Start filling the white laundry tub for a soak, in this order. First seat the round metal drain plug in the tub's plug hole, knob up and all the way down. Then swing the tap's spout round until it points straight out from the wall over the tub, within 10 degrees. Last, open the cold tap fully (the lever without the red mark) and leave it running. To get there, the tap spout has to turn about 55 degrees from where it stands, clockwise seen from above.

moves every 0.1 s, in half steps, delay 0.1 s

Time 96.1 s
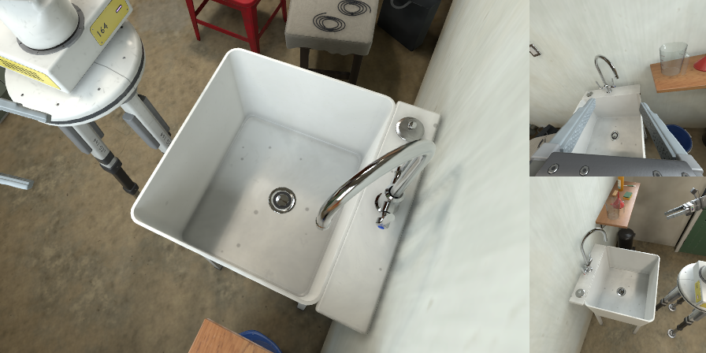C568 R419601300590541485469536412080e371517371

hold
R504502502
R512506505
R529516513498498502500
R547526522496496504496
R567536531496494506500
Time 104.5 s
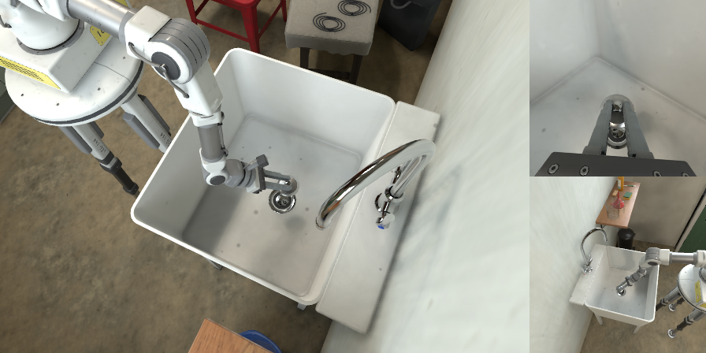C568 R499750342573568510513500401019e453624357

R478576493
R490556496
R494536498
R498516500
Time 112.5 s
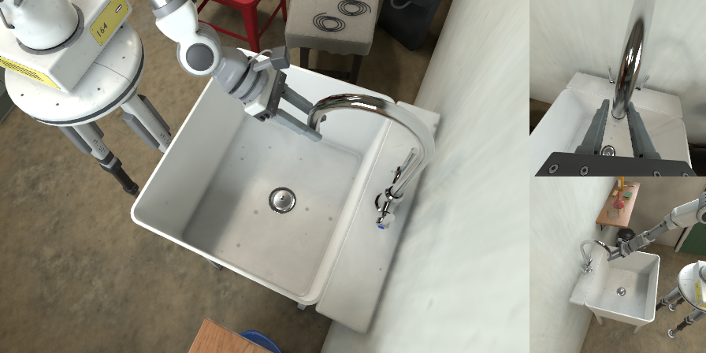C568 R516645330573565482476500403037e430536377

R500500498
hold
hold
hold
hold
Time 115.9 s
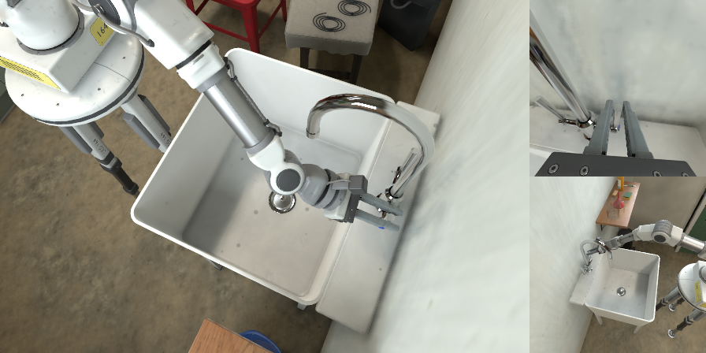C568 R552670293583551480469513406018e449583350

hold
hold
R494500502
R486500507498500500500e507490514
R471504513496502500500
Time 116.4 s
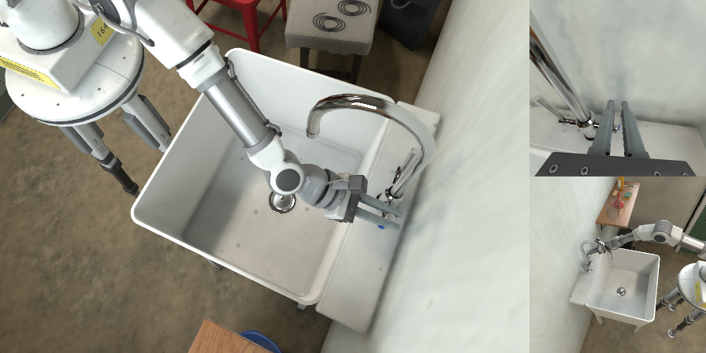C568 R552670293583551479469512406013e449583350

R455510522494502500500
R445520526496504500500
R441530529500504500500
R443540527502506500500
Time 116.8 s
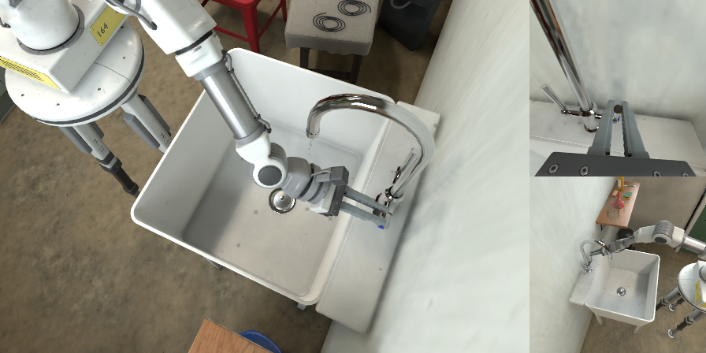C568 R545671296585547475467508406012e451580355

R447550524504502500500
R455560522506498500500
R459570522508496502500
R469572517508496502500
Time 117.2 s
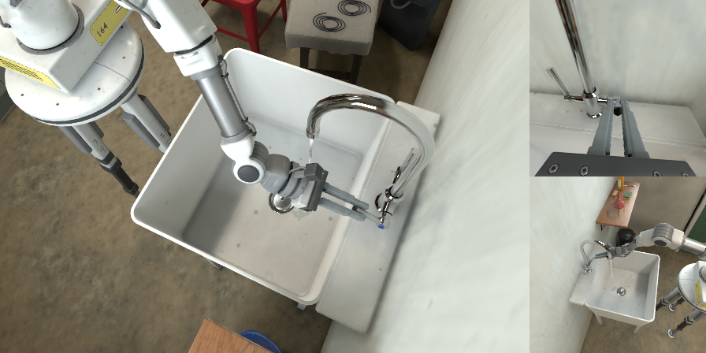C568 R537678300586544474467510406013e453581358

R479570513508492500500
R486562509
R492546506504494504500
R496530504
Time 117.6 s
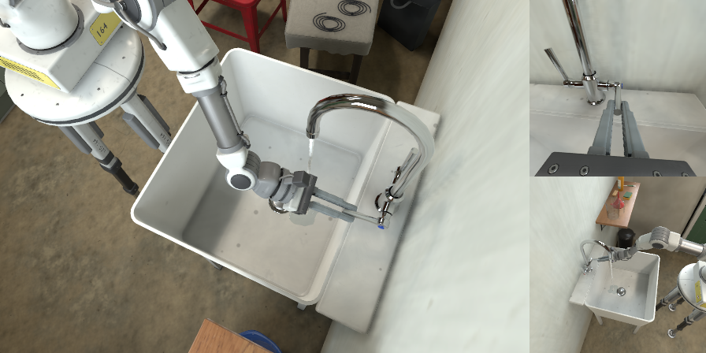C568 R534686301588541475467512406012e453588355

hold
hold
hold
hold
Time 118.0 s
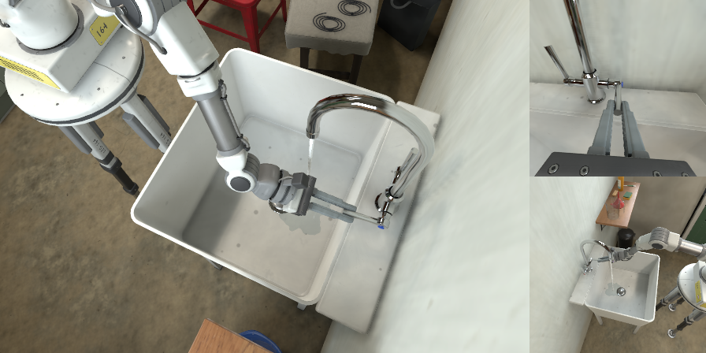C568 R534688301588541476468512406013e453590355

hold
hold
hold
hold
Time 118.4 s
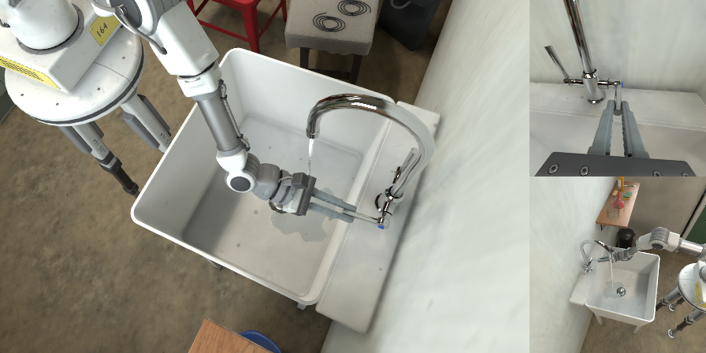C568 R534688301588541476468512406013e453590355

hold
hold
hold
R496514504
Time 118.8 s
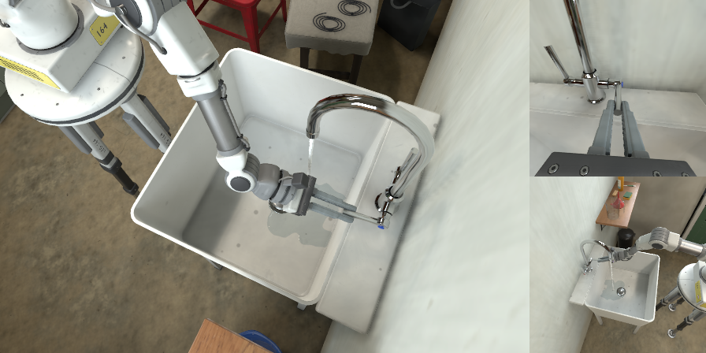C568 R534688301588541476469512406013e453590355

R496510504502496506523
R496508504
hold
hold
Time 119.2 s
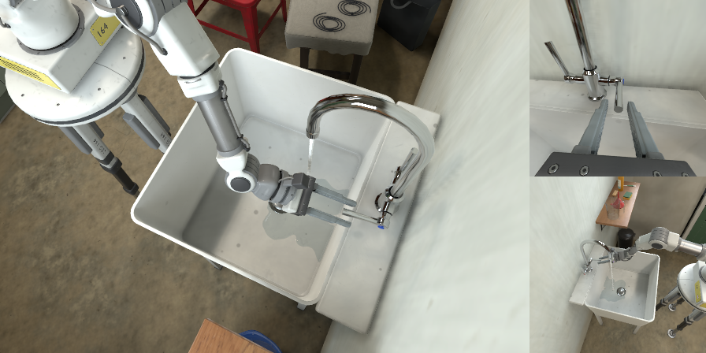C568 R534689302588542477469512406036e453589354

hold
R492496500
R482492503500500500509
R464482508e498472508
